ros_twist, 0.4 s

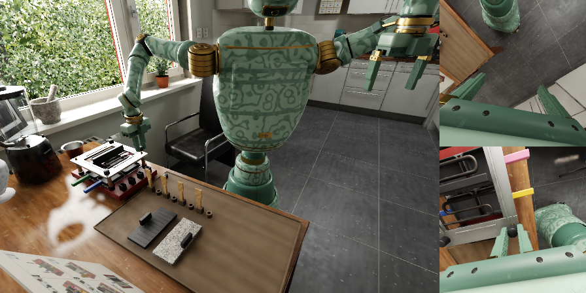R 84 -522 135, 0 0 -100, -81 59 0, 20. L 404 232 454, 0 0 -100, 0 100 0, 110. Base. Camera 925 -272 595, -87 9 -49, 11 99 0

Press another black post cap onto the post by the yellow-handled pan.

right_twist: {linear: {x: -0.001, y: -0.001, z: -0.026}, angular: {x: 0.00, y: 0.00, z: 0.00}}
right_gripper: {position: 0.000}
left_twist: {linear: {x: 0.000, y: 0.000, z: 0.000}, angular: {x: 0.00, y: 0.00, z: 0.00}}
left_gripper: {position: 0.110}
cmd_vel: {linear: {x: 0.000, y: 0.000}, angular: {z: 0.000}}
